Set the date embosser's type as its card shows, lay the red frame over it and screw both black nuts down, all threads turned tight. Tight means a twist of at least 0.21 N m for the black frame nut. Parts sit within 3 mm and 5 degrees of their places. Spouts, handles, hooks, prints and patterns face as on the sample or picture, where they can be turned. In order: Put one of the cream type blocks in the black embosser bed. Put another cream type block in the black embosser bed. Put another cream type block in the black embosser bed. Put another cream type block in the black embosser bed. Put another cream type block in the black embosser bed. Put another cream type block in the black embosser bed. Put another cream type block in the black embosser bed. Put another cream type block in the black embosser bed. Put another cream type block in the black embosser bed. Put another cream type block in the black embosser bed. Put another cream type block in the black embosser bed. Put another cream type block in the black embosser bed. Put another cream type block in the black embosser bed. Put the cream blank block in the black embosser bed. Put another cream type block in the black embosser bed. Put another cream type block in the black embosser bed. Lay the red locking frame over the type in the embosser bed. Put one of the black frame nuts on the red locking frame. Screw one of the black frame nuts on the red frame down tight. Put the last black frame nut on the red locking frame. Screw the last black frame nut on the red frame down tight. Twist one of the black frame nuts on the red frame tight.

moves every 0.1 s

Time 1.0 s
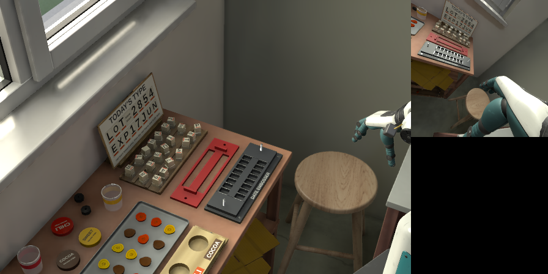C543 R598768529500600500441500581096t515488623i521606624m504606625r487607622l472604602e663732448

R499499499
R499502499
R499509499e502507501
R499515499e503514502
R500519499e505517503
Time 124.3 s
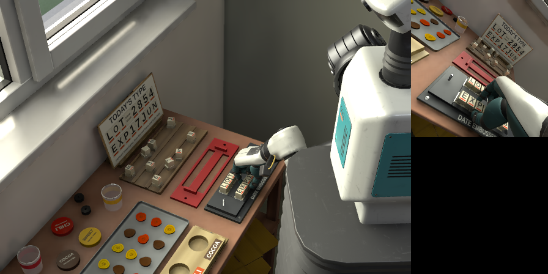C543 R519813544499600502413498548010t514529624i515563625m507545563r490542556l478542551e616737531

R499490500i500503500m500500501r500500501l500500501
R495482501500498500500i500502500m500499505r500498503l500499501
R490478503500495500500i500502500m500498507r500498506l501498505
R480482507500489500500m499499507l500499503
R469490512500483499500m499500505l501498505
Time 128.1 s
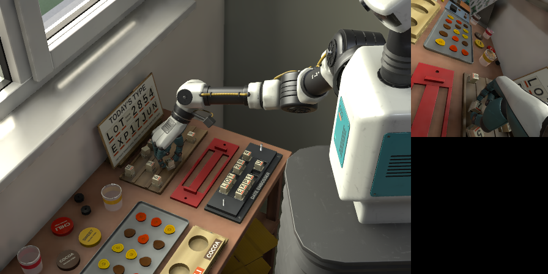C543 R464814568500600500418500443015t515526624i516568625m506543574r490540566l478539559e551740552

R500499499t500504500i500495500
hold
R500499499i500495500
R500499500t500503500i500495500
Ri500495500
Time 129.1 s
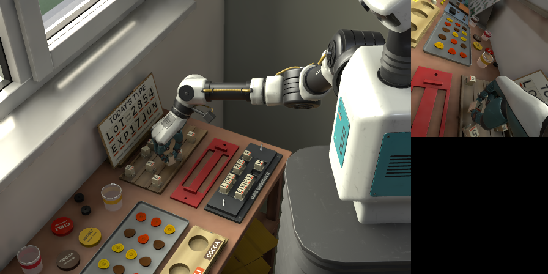C543 R464808568500600500418500443007t515530624i516560625m506543571r490540563l479539557e553738554

R510472493500506501500t501514496i501488496m500500497r500500497l501500498
R518481487501511501500m500500497l500500498
R529491480502517501500m500500497r500500497l500500498
R537496475503522501500m500500497r500500497l500500498
R544498474503524500500
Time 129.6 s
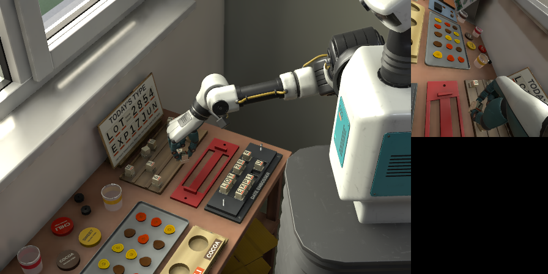C543 R477801560499600504406501467006t515530624i516560625m506544567r491540559l479539554e574733561

R545498476504525500500m500500497r499501498l500501498
R548499481503526499500
R551499486502527498500
R556500493501529498500m500501498r500501499l500501499
R557500498499529500500
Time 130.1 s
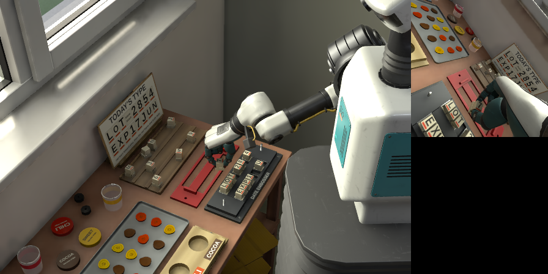C543 R501801553503600507400503508007t515530624i516560625m506544564r490541557l478541552e599728558

R556501502498528502500
R552502504497526504500r500501499l500501499
R540507504497521504500
R526515502498514503500
R512517500499507501500
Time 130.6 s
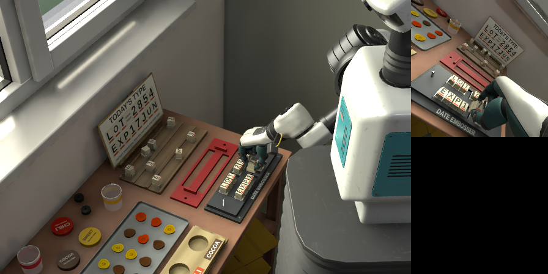C543 R524805554499600502412498547007t515530624i516560625m506545563r490542556l478542551e615718556

R504514499
R500508500500501500500
hold
R499500499
hold
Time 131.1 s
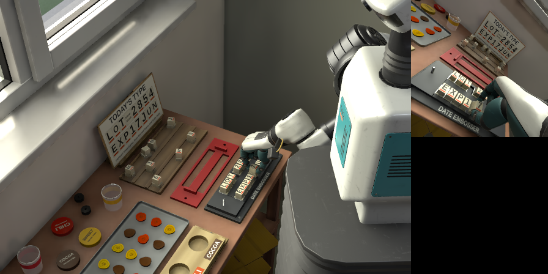C543 R525808554499600501412498548007t515530624i516560625m506545563r490542556l478542551e617722550

hold
hold
hold
R498499500
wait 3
R498501499500500499500
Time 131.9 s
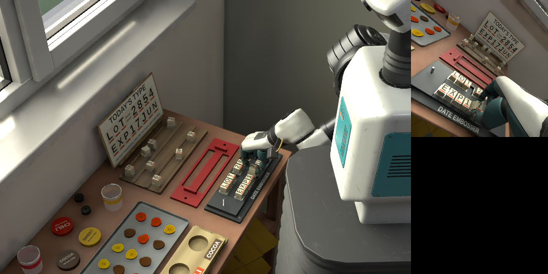C543 R525808554499600501412498548007t515530624i516560625m506545563r490542556l478542551e617722550

R498503498
R498505498500501499500
R499505499
R499506499
R499506499
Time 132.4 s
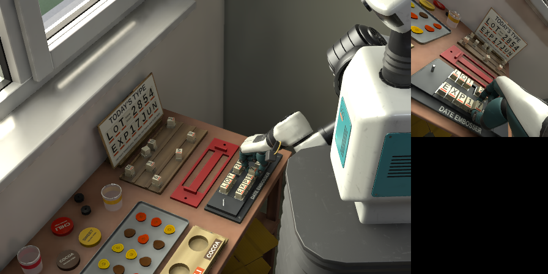C543 R524811554500600501413500549007t515530624i516560625m506545563r490542556l478542551e617726547

R499506499
R500505499
R500503499
R499501499
hold
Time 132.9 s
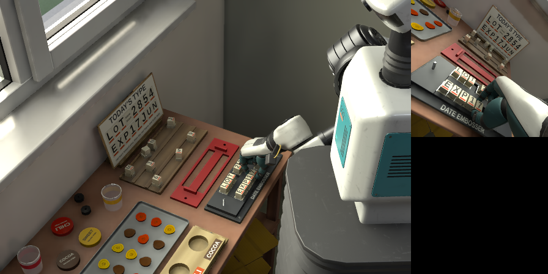C543 R524814554500600501413500549007t515531624i516560625m506545563r490542556l478542551e617728545

hold
R499498499t501510497i501491497r500501500
Rt500503499i500497499
R499498499t500499500i500501500r500499500
R499497499t500497500i500503500r500499500
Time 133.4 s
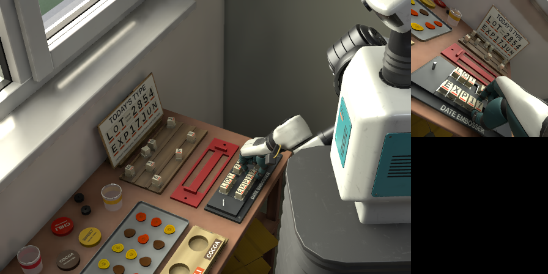C543 R524814554500600501413500549009t515530624i515562625m506545563r490542556l478542551e616728545

R499494499t500496500i500503500
R499490500
R496482501t500499500i500503500m500499503r500500503l500499501
R490477503i500503500m500497504r500499504l501498505
R479481508501499499500m500499507r500499507l500498504
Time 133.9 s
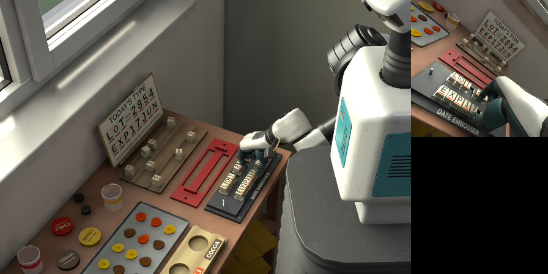C543 R523807555500600501413499549013t515526624i515566625m506543565r490541558l478541552e615723552

R469490513501498499500m500500504l501499506
R459496517502498499500t500499500m500501505r500500504
R454498519502498499500m500501505l501499504
R452499519503498499500m500501503r500500502l500500502
R451499520503498499500m500500502l500500501
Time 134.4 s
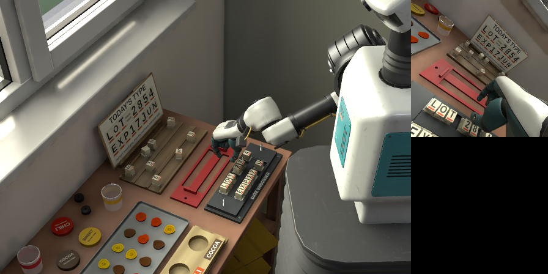C543 R503805564502600504411500546015t515526624i515568625m507544573r490540565l479539559e600730556

R452499520502498499500
R452498521502498499500
R452498521503498499500
R451498521503498499500
R452498520503498499500
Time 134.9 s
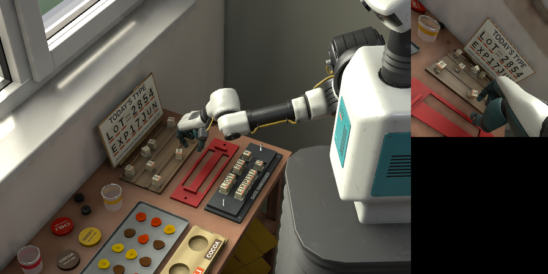C543 R479805575504600508410500543015t515526624i515568625m507543574r490540566l479539559e578742551

R452498520503498499500
R453499520
R454499520502498500500
R460502517503498500500
R468505514
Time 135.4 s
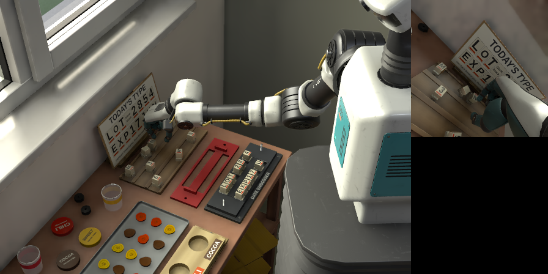C543 R455806586505599511408500539015t515526624i515568625m507543574r490540566l479539559e550745543

R480507508502500500500
R490505504501500500500
R498502501
R500499500
hold
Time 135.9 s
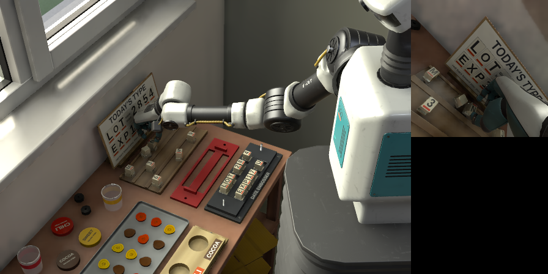C543 R449809589506599513408500539015t515526624i515568625m507543574r490540566l479539559e540744540

hold
hold
hold
R502498499
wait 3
R501503499
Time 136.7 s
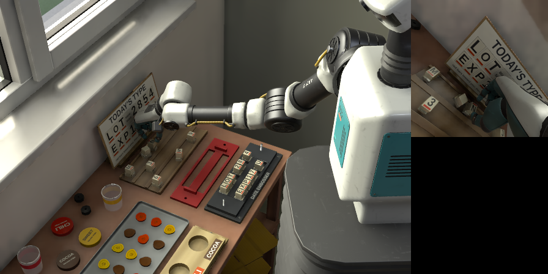C543 R449809589505599513408500539015t515526624i515568625m507543574r490540566l479539559e541744540

R502509499500499500500
R502511498
R501509498
R500504499
hold
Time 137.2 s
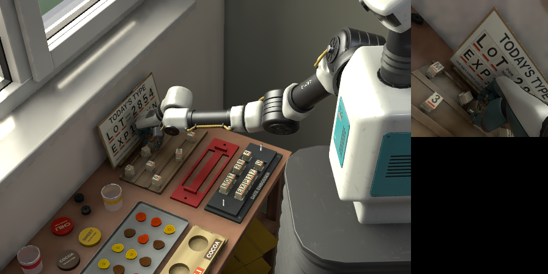C543 R450814588506599512408500538015t515526624i515568625m507543574r490540566l479539559e539745539

hold
R501498499
hold
Rt500503500i499496500
R500499499
Rt500503500i500495500
R501499499t500503501i501495500
